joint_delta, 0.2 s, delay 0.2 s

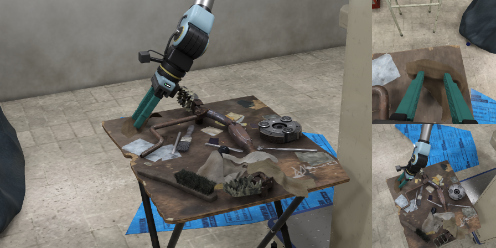R joints 53 81 61 107 -134 50 -92, 795 -234 21, 60 -11 -80, -17 -99 1, 38. Torso joints 533. Camera 1113 1072 638, -29 -85 -43, -94 34 -4

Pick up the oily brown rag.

R497506495491494496501500
